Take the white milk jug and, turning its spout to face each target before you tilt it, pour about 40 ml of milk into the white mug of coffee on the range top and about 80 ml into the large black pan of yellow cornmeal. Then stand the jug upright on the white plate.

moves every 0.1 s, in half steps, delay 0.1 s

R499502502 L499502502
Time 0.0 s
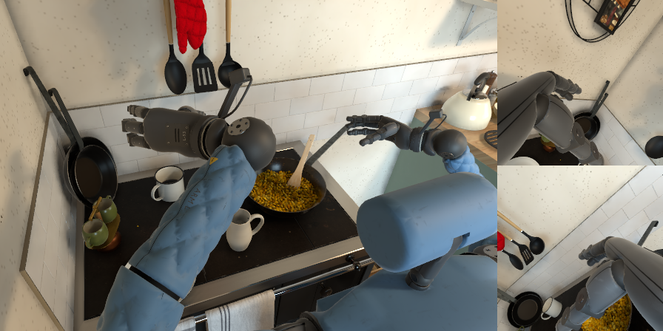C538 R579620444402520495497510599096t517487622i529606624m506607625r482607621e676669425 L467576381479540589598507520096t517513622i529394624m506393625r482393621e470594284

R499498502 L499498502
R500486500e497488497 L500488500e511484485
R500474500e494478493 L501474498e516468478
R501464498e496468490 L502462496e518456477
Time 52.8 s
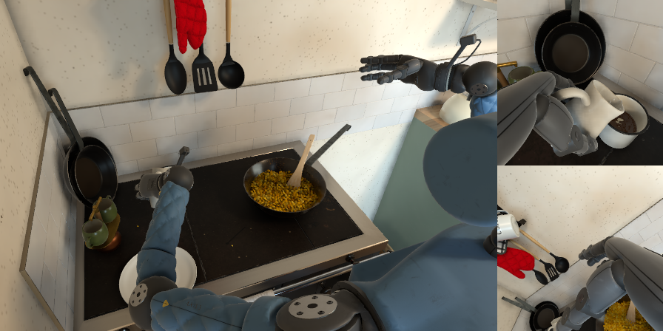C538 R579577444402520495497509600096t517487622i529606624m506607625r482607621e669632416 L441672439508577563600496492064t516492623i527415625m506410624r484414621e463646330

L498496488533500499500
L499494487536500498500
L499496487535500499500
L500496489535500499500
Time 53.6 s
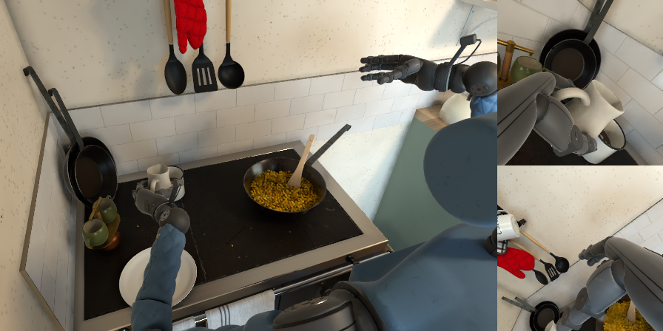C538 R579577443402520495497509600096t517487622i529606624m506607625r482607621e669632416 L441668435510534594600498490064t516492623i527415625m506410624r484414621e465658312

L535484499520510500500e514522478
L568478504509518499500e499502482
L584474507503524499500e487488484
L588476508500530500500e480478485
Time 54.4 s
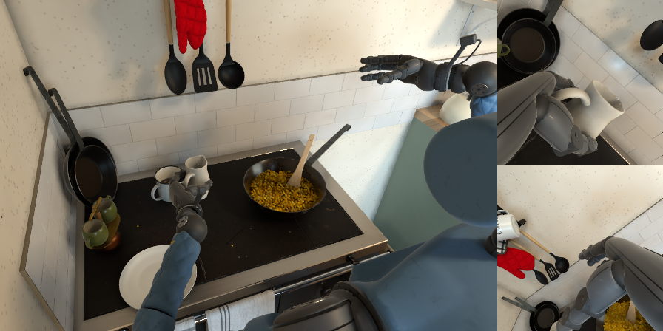C538 R579577444402520495497509600096t517487622i529606624m506607625r482607621e669632416 L473658436546524586588498453063t516492623i527415625m506410624r484414621e462654308

L579492507500536500500
L583496509500536500500e480468516
L587502510500534500500e486474522
L591508510500530500500e497486527
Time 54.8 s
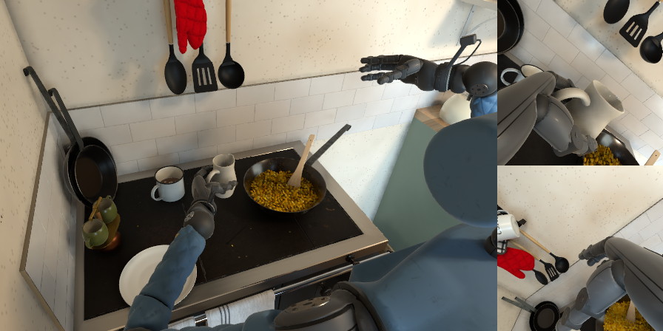C538 R579577444402520495497509600096t517487622i529606624m506607625r482607621e669632416 L493657436567524570573498431064t516492623i527415625m506410624r484414621e459649313

L595514511500522500500
L589520511497516501500
L560520508490508509500
L527508503485502515500
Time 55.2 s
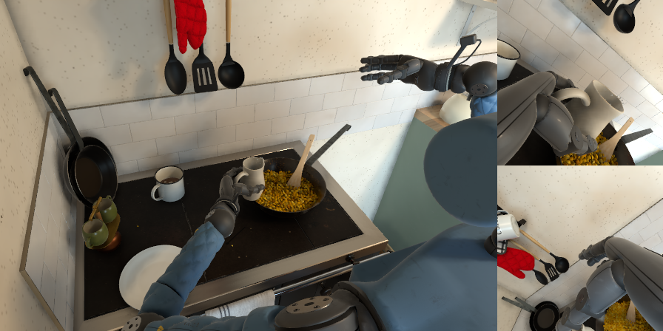C538 R579577444402520495497509600096t517487622i529606624m506607625r482607621e669632416 L512661438574528561564498423063t516492623i527415625m506410624r484414621e461650320

L507500499480500522500
L496498498477500525500
L494494500476500527500
L494496500476500527500
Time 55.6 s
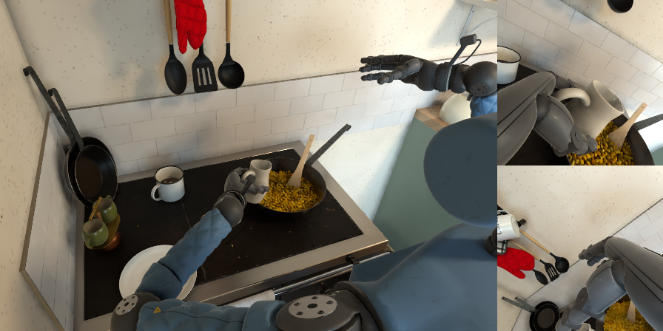C538 R579577444402520495497509600096t517487622i529606624m506607625r482607621e669632416 L512662437567550554564497424063t516492623i527415625m506410624r484414621e458640325

L496496500477500525500
L497498501475500524500e496456531
L499500502474500526500
L500504504476502527500
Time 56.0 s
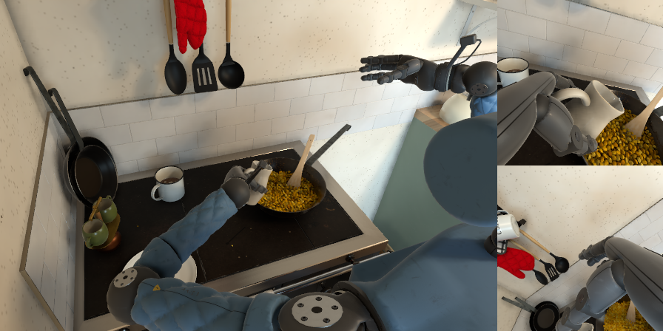C538 R579577444402520495497509600096t517487622i529606624m506607625r482607621e670632416 L511662436555572543565495424064t516492623i527415625m506410624r484414621e457632332

L501508503477502523500
L503508503480500522500t506459491
L500506504484500517500
L500504504488500512500
